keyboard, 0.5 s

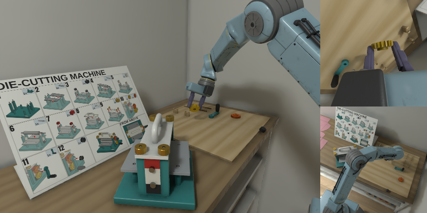R 153 249 721, -34 91 -23, -90 -38 -22, 37. Base. Camera 336, -1 32 95, 100 3 0

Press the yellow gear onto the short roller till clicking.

> a91 f9 s108 k26 e9 l17 x8
